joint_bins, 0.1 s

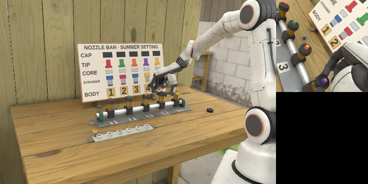R joints 42 15 104 30 51 -92, 572 -298 88, 2 1 -100, 99 15 2, 14, tips 23 41 154, 25 91 156, 9 61 95, -14 58 85, -30 58 76. Torso joints 426. Base. Camera 77 825 467, 48 -83 -29, -86 -51 5

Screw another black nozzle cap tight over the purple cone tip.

123 123 135 122 108 162 0 128 128 128 128 128 128 128 128 127 128 128 127 128 129 127 128 128 128 128
